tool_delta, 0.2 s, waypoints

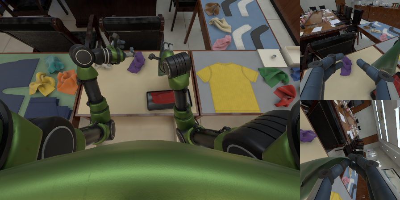R 74 467 464, 0 24 97, 26 -94 23, 0, tips 0 -6 146, 12 4 148, -12 3 147. L -116 467 465, 30 47 83, 90 15 -41, 30, tips 0 25 145, 12 -23 147, -12 -23 146. Base. Head 0 69. Camera 1638, 0 93 36, 100 0 0

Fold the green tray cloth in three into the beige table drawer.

R506503501501504499500t500516492i500486493m500489495 L464478488499500499513t500506500i500494500m500494500 B500500500 E502500
